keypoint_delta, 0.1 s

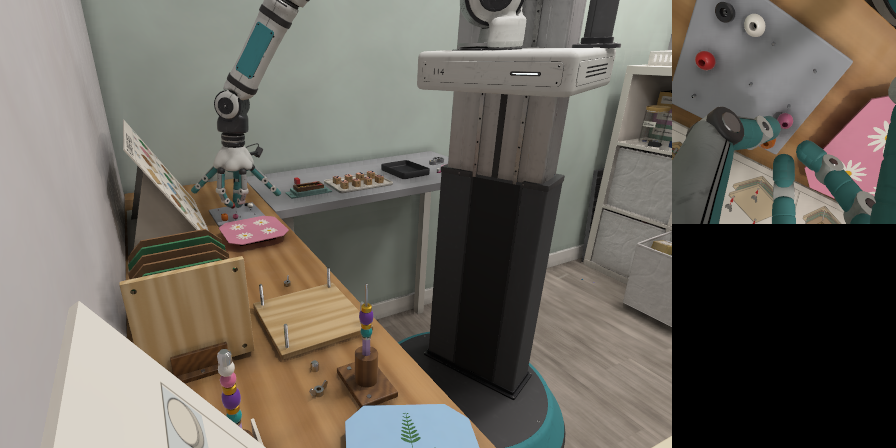R -281 383 1099, -8 100 -2, 8 -2 -100, 21, tips 0 -19 147, 113 -37 129, 11 15 147, -11 15 147, -113 -37 129. Camera 444, -1 38 92, 100 2 0

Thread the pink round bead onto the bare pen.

R500506500499500505500500496t500500500i500500500m500500500r500500500l500500500
